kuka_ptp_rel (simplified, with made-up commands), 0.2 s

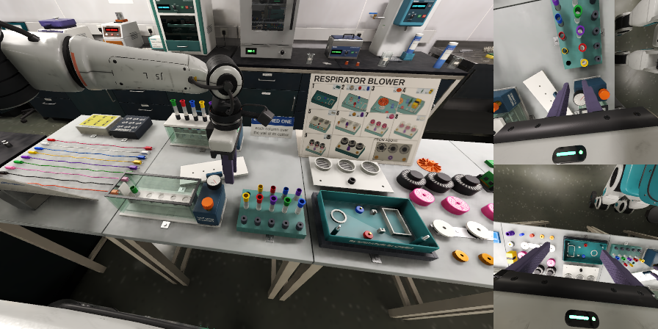R joints 165 69 -128 107 -57 115 -144, 320 -380 367, 0 0 -100, 0 100 0, 128. L joints 108 27 -108 96 -74 80 -24, 465 108 144, 0 1 -100, -100 -2 0, 32. Torso joints 395. Base. Head 9 46. Camera 150 13 516, 69 11 -71, 16 -99 0

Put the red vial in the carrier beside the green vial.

L: PTP_REL {A1 -2.10, A2 -9.03, A3 1.44, A4 -7.44, A5 0.47, A6 0.14, A7 1.91}
